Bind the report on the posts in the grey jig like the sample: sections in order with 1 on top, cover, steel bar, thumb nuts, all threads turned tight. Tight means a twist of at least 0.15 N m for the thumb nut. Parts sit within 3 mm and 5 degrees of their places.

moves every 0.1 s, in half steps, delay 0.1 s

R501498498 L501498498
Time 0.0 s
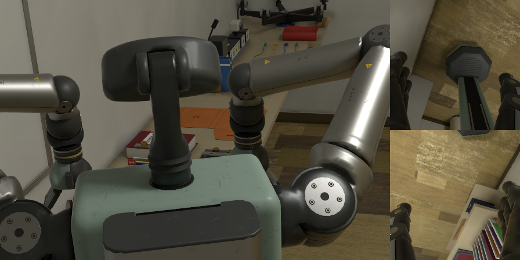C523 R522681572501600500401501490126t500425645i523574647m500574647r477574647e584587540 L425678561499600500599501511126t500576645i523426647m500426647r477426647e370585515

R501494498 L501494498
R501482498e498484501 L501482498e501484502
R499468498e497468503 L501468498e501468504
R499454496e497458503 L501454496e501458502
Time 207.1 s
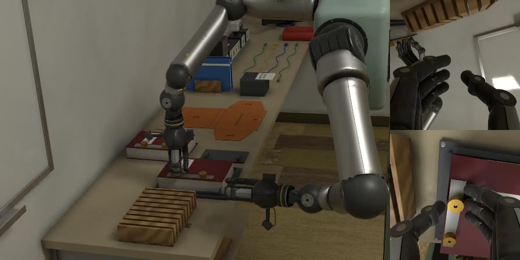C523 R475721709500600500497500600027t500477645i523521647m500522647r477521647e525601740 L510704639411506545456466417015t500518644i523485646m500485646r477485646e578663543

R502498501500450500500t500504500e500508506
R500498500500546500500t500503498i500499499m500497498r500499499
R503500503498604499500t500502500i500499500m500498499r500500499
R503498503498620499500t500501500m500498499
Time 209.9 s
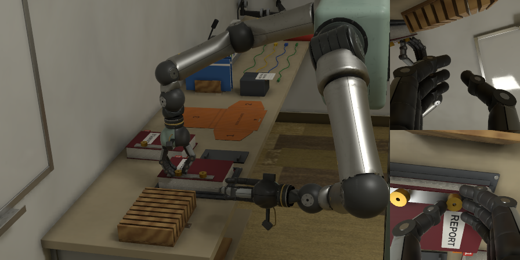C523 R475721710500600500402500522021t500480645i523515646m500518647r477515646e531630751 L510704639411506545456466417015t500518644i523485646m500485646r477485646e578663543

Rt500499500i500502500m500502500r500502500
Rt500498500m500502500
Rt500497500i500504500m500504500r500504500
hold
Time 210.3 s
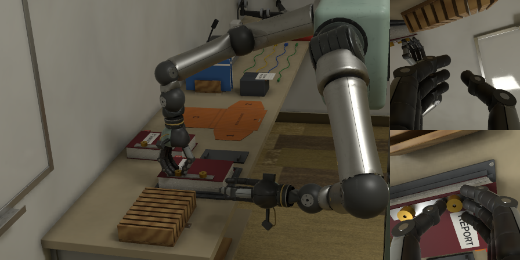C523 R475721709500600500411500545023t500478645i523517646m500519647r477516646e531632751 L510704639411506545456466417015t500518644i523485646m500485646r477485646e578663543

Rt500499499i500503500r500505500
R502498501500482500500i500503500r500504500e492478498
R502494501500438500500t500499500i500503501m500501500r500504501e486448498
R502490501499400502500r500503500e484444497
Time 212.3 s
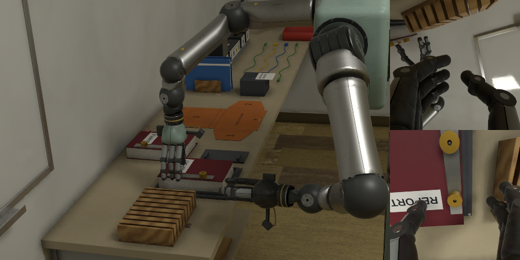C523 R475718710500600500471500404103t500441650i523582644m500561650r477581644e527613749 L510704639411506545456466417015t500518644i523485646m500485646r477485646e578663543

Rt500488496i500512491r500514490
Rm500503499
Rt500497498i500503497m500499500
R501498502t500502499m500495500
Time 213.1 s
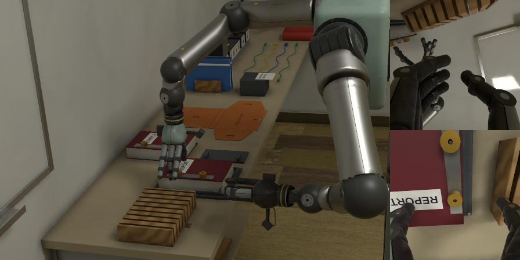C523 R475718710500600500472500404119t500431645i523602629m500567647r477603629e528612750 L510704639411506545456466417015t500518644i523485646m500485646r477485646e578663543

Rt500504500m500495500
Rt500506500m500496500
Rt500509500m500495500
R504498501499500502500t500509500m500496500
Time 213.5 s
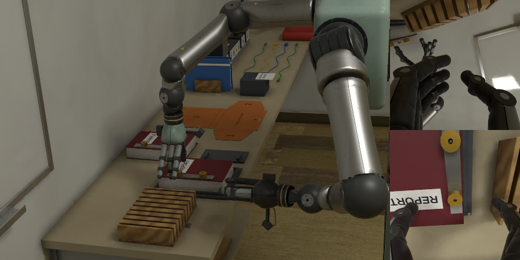C523 R475718710500600499472499404109t500435645i523603629m500562647r477603629e528613750 L510704639411506545456466417015t500518644i523485646m500485646r477485646e578663543

Rt500508500m500495500
Rt500507500m500496500
R502498501498500499500t500506500m500495500
Rt500506500m500493500
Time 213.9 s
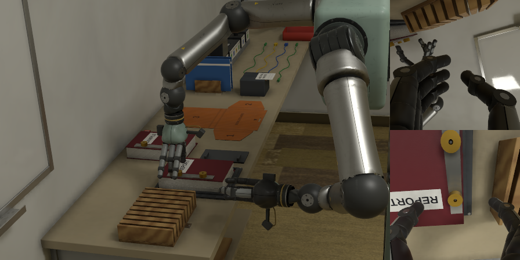C523 R475718710499600499472499404094t500445645i523603629m500556647r477603629e528612751 L510704639411506545456466417015t500518644i523485646m500485646r477485646e578663543

Rt500506500m500495500
Rt500507500m500493500
R502498501498500501500t500507500m500495500
Rt500506500m500492500
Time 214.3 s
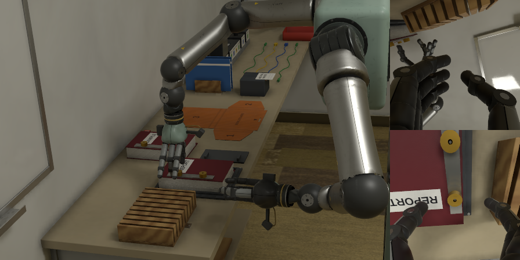C523 R475718710500600498472498404081t500451645i523603629m500549647r477603629e528613751 L510704639411506545456466417015t500518644i523485646m500485646r477485646e578663543

R503498503t500506500m500495500
Rt500506499m500493500
Rt500506499m500495500
Rt500506500m500492500
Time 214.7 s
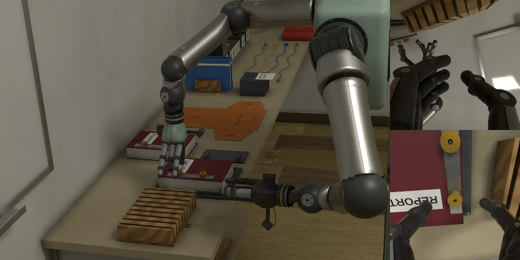C523 R475718710499600497472497404068t500458645i523603629m500543647r477603629e528613752 L510704639411506545456466417015t500518644i523485646m500485646r477485646e578663543

Rm500495500
R502500501498492501500t500505500m500493500
R502500501498482501500t500505500m500494500
R503498503500478500500t500505500m500492500
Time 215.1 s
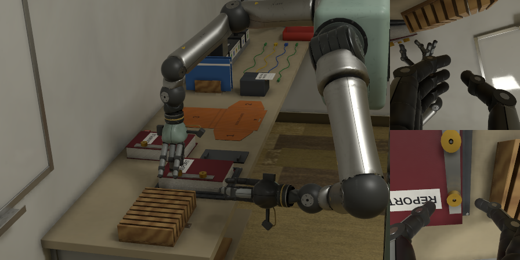C523 R475718710499600496476496403055t500463645i523603629m500536647r477603629e528613752 L510704639411506545456466417015t500518644i523485646m500485646r477485646e578663543

R502498501500476500500t500506500
R502500501499476502500t500508500m500495500
R502504501499476502500t500505500m500495500
R501506502498476499500t500506500m500495500
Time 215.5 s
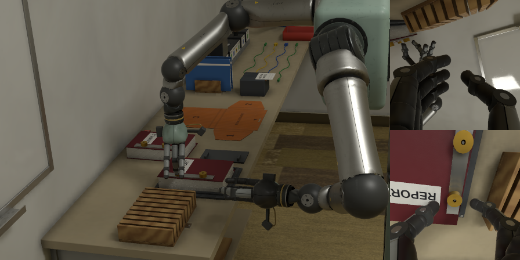C523 R475718710499600496494496400042t500469645i523603629m500529647r477603629e528612752 L510704639411506545456466417015t500518644i523485646m500485646r477485646e578663543

R502506501498476499500t500506500m500495500
R502506501499476502500t500502499m500497499
R504506501499476502500t500511497i500497503m500484495r500498502e496494493
R504506501500478500500t500503500i500501500m500498500r500499500
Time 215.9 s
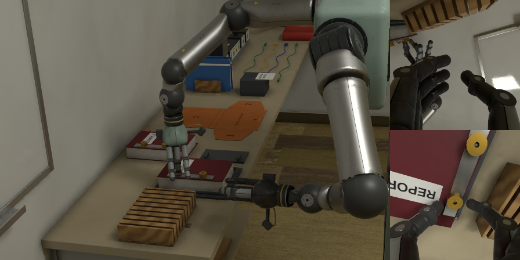C523 R475720710500600495512495401032t500474645i523603629m500524646r477603629e528612751 L510704639411506545456466417015t500518644i523485646m500485646r477485646e578663543

R501506502500478500500t500508498i500498502m500489497r500499501
R501504502500484500500t500498501i500501499m500505502r500501499
Rr500503497
Rm500506502r500502498
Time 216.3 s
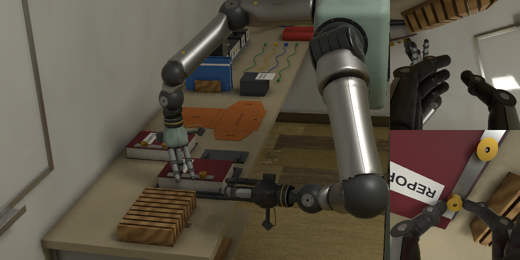C523 R475721710501600495526495403022t500479644i523601631m500519645r477601631e527611749 L510704639411506545456466417015t500518644i523485646m500485646r477485646e578663543

Rm500503501r500502498
Rm500501500r500503497
R504500499m500499500r500503497
R504504499
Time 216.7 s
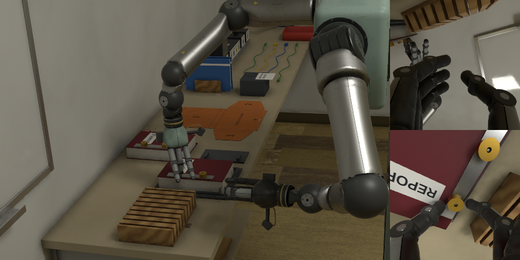C523 R475721710501600495526495403029t500477645i523601631m500523647r477601631e527611749 L510704639411506545456466417015t500518644i523485646m500485646r477485646e578663543

R502506501
R502506501
R502498501
hold
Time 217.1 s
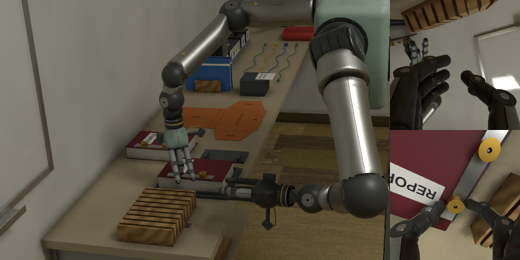C523 R475722710501600496525495403028t500477644i523601631m500522647r477600631e527611748 L510704639411506545456466417015t500518644i523485646m500485646r477485646e578663543

hold
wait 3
R502498501t500502500m500497500r500502498
R502496501t500504500m500495500
Rm500495500
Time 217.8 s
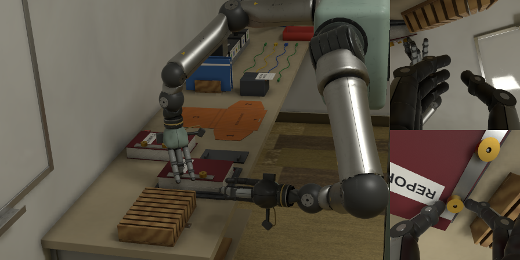C523 R475722710501600495525495403026t500477645i523601631m500521647r477600631e527611749 L510704639411506545456466417015t500518644i523485646m500485646r477485646e578663543

R504496501498504499500t500504500m500495500
R504498501498520499500t500504500m500498500
R503498503500538500500t500505499i500501499m500491497
R503498503500548500500t500516493i500499501m500474487r500500499
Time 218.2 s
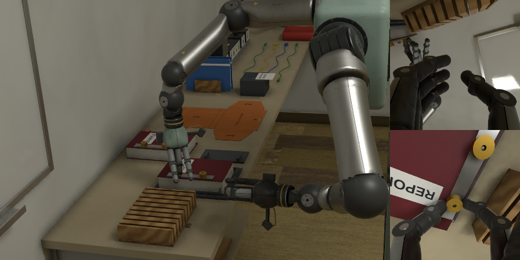C523 R475722709501600494516494401020t500480645i523601631m500518647r477600632e527612749 L510704639411506545456466417015t500518644i523485646m500485646r477485646e578663543

R502498501500550500500t500526487i500496504m500459475r500497502
R502498501500550500500t500522489i500493506m500465480r500494505
R504498501500550500500t500516493i500492506m500474487r500493505
R504498501500548500500t500512495m500479491
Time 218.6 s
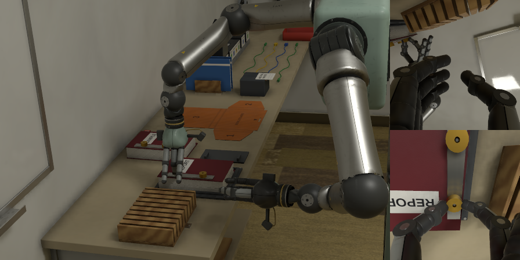C523 R475722710499600495478495403016t500482644i523596635m500516646r477593637e529615752 L510704639411506545456466417015t500518644i523485646m500485646r477485646e578663543

R504498501499548498500t500514494i500493505m500477489r500497502
R504496501499548498500t500517493i500493504m500472486r500496502e500508500
R504498501500548500500t500517493i500494504m500474487r500495503
R504498499500550500500t500518492m500472486
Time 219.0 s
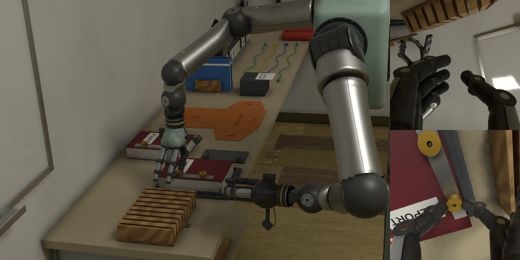C523 R475722710498600495445495417017t500481644i523588641m500515646r477588640e529618753 L510704639411506545456466417015t500518644i523485646m500485646r477485646e578663543

R506498500500544500500t500515494i500498501m500478490
R504498499500520500500t500505498i500500499m500492497r500501499
R505498497500494500500t500499500i500502499m500501500r500503498
R505498497500472500500
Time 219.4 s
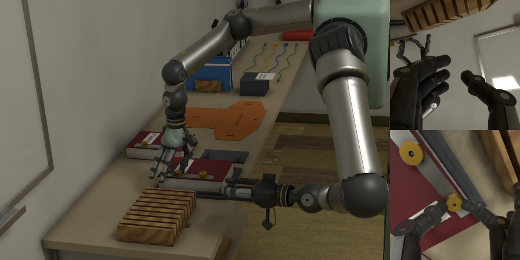C523 R475722710496600496428495431017t500481644i523585642m500516646r477585642e530620754 L510704639411506545456466417015t500518644i523485646m500485646r477485646e578663543

R504498499500452500500t500499500m500501500r500502499
R502498499499422502500t500499500e493478490
R502498499499398502500t500502499i500514489m500495498r500514489
R502498501499390502500t500512496i500512491m500481492r500510493
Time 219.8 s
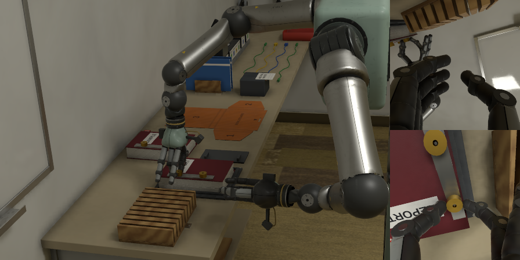C523 R475722709498600495465495407021t500479644i523588641m500518646r477588640e529617753 L510704639411506545456466417015t500518644i523485646m500485646r477485646e578663543

R499498502499400502500t500522491i500507494m500468483r500503498
R501498502500434500500t500530484i500498502m500457472r500493505e492480479
R505498504500476500500t500528485i500494505r500494505
R507496504500500500500t500528485i500493505r500493504
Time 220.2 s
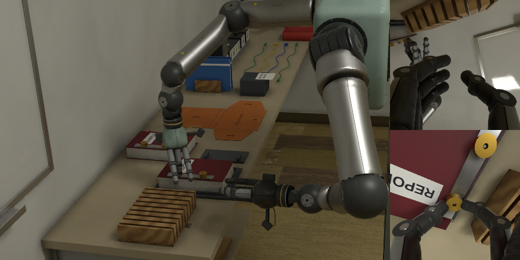C523 R475722709501600494522494403015t500482644i523597634m500515645r477595636e527612749 L510704639411506545456466417015t500518644i523485646m500485646r477485646e578663543

R505496504500512500500i500493505r500494504
R505496504500528500500i500496503r500495503
R506496502500542500500t500527486r500494503
R508496502501548498500
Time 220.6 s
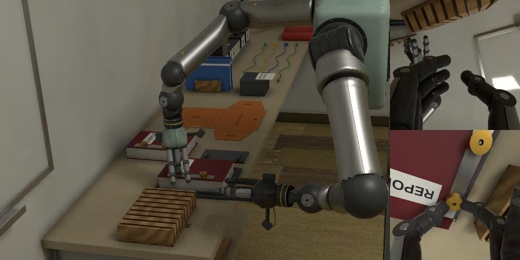C523 R474722709500600494511494401014t500483643i523587641m500514645r477587641e528612750 L510704639411506545456466417015t500518644i523485646m500485646r477485646e578663543

R508496502501548498500
R508498500501548498500i500499500m500460473r500495502
R508496500500550500500
R508496500500550500500e501508504
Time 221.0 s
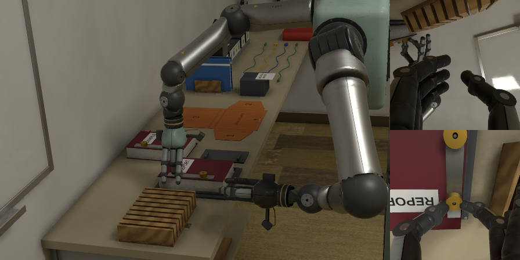C523 R474722710499600495477495403013t500483643i523588640m500514645r477581644e528615752 L510704639411506545456466417015t500518644i523485646m500485646r477485646e578663543

R509496498499550498500i500496502r500498501
R509496498499548498500i500494503
R509496498500548500500
R507496496500550500500i500495502
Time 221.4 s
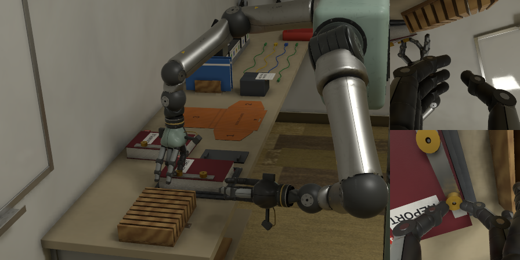C523 R474722710497600496445495417013t500483643i523584642m500514645r477578645e529617753 L510704639411506545456466417015t500518644i523485646m500485646r477485646e578663543

R507496496499544498500t500521490m500468482
R507496496498522499500t500508497i500501500m500488495
R508496494500498500500t500499500i500503499m500500501
R506496493500488500500m500501500
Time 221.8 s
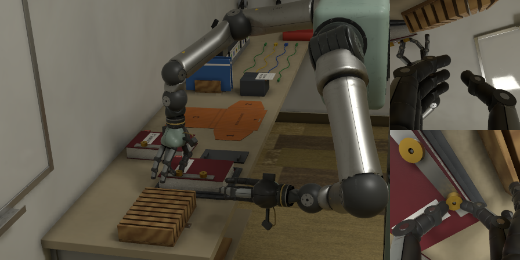C523 R475722710496600496428494431015t500482644i523582643m500515645r477578645e530620754 L510704639411506545456466417015t500518644i523485646m500485646r477485646e578663543

R506498495498486499500
R505498497498486499500t500500499m500500499
R505498497500486500500t500499499m500501499
R504498499500486500500
